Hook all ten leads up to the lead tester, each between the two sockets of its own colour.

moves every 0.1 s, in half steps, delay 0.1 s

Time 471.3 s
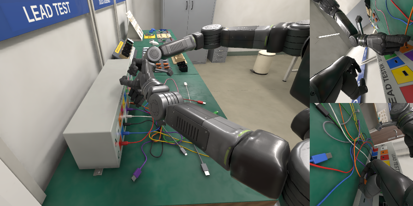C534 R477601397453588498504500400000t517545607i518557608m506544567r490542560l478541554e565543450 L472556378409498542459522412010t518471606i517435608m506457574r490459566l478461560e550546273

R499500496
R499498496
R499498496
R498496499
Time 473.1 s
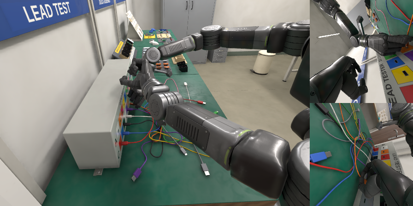C534 R476602396453588498504500400000t518545607i519557609m507545565r490542558l478541552e564544449 L472556378409498542459522412010t518471606i517435608m506457574r490459566l478461560e550546273

Rl500500499
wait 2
R504496499501498502500
R506496498501492502500
R506496500501486504500
R502498499499486504500t500505497i500496498l500500501
Rt500504497m500500502r500499501l501499502
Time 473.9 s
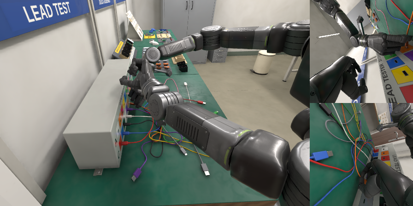C534 R476602396452588496509500400000t518545607i519557609m507545565r490542558l478541552e565544450 L472556378409498542459522412010t518471606i517435608m506457574r490459566l478461560e550546273

R497496497500498500500r500499502
R495496497m500499502
Rl500500501
Rm500500501
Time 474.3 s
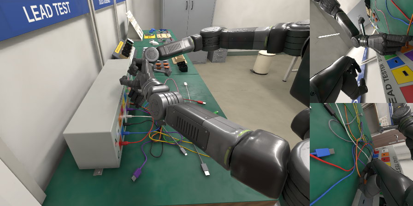C534 R476602396452588494512500401000t517545607i518557608m507544566r490541559l479540554e564545449 L472556378409498542459522412010t518471606i517435608m506457574r490459566l478461560e550546273

Ri501496498
Rt501505497
hold
Rt501506497i501495498m500500499r499500499l500500499
Rm500500498r499501498
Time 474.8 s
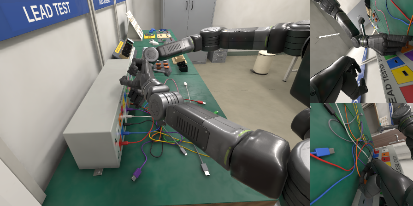C534 R476602396452588494512500401000t518545607i519557608m507544567r490541560l478540554e564545448 L472556378409498542459522412010t518471606i517435608m506457574r490459566l478461560e550546273

R499496498502500501500l500501498
R499494498512500505500
R499490496521500508500m500501499
R499488496528500508500
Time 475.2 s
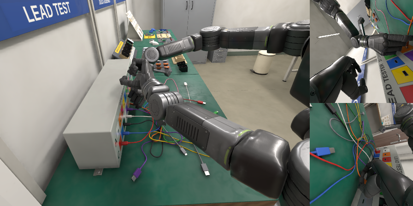C534 R475602396451587498513505401000t518545607i519557609m507544565r490542558l478541552e564544448 L472556378409498542459522412010t518471606i517435608m506457574r490459566l478461560e550546273

R499486496530500508500e489464491
R499486496526498509500r500500499e489466491
R497486497522498510500
R498490499513500509500i500495497
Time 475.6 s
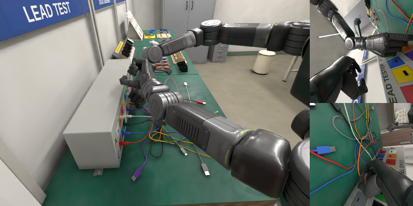C534 R475600396446583513513524404000t518545608i519557609m507545565r490542557l478541552e562538448 L472556378409498542459523412010t518471606i517435608m506457574r490459566l478461560e550546273

R495490497
R496492499501500504500
hold
hold
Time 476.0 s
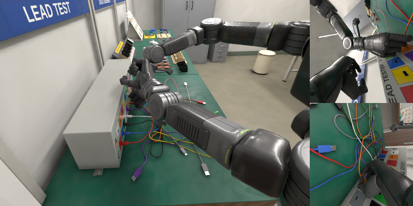C534 R475600397443581516512528405000t518545607i518557608m507545565r490542557l478541552e562536448 L472556378409498542459522412010t518471606i517435608m506457574r490459566l478461560e550546273

hold
R504494499i501495498
R512494498498500501500
R513496502496502499500r500500501
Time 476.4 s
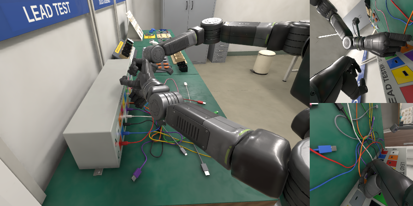C534 R476599397443581516512528405000t518545607i518557608m507545565r490542557l478541552e563536448 L472556378409498542459522412010t518471606i517435608m506457574r490459566l478461560e550546273

R512500505493504496500
R511504507489506493500t500504497i500496498m500499501l501499501
R509504510486506490500m500499502r500500502l501499502
R509506510484506488500i501496498m500499502r500499502
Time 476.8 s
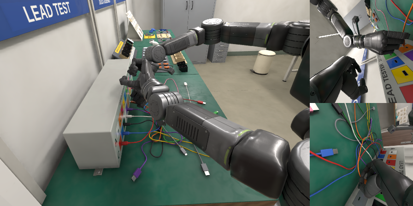C534 R478600398446583513511522403000t517545607i518557608m507544565r490542558l478541553e564537450 L472556378409498542459522412010t518471606i517435608m506457574r490459566l478461560e550546273

R508506512484506490500m500500502
R508508512484506490500
R508506512484506490500
R507506510484506490500l500500501
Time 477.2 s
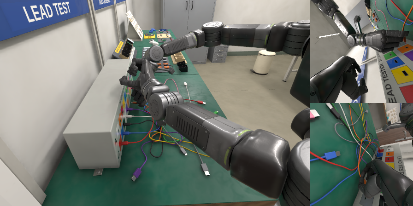C534 R479602400453588506508510401000t518545607i519557608m507544567r490541560l479540554e566540451 L472556378409498542459523412010t518471606i517435608m506457574r490459566l478461560e550546273

R507506510487506491500
R506510506489504493500
R504512505493504496500
R504514499497502497500
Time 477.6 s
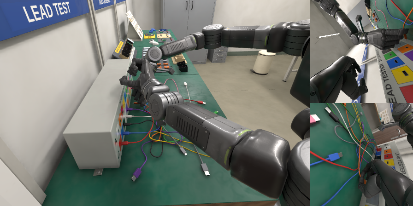C534 R480604402459591499504501400000t518545607i519557608m507544568r490541560l478540555e567543452 L472556378409498542459522412010t518471606i517435608m506457574r490459566l478461560e550546273

R503512495
R502510491
R502506491
R503504491
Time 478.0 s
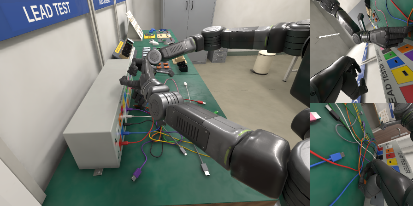C534 R480607401460591499504500400000t518545607i519557608m507544568r490541560l478540555e567545451 L472556378409498542459522412010t518471606i517435608m506457574r490459566l478461560e550546273

R503504489
R503504489
R503506489
hold
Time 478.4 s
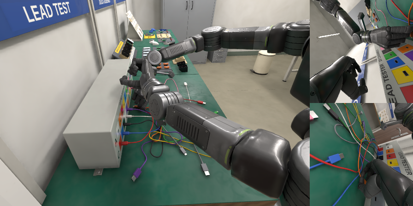C534 R480608400459591499504500400000t518544607i519557608m507544568r490541560l478540555e566545451 L472556378409498542459522412010t518471606i517435608m506457574r490459566l478461560e550546273

hold
hold
Rt500503498i500497499m500500501r500500501
Rt500497499i500500499m500500502r500500502l501500501
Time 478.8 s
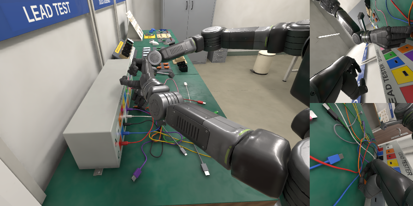C534 R480608399459591499504500400000t518544607i519557608m507544568r490541560l478540555e566545451 L472556378409498542459522412010t518471606i517435608m506457574r490459566l478461560e550546273

Rt500490500i500504500m500501504r500501503l501498503
Rt500488501i499505500r500501503l501499504
Rt500488502i499506502m500500502r500500502l500499503
Rt500491501i499505502m500500502r500500502
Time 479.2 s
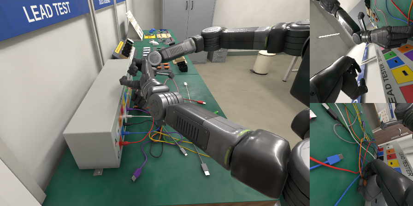C534 R480608399460591498504500400001t517536606i518559606m507545571r490542564l479539558e566546451 L472556378409498542459522412010t518471606i517435608m506457574r490459566l478461560e550546273

R503502497i499504502r500499501l500500501
R503504495t500496501i499504502r500499501
R502504493t501498500i500502501m500499502r500499501e497496497
Rt501505498i501497499m500499500r500499499l501500499
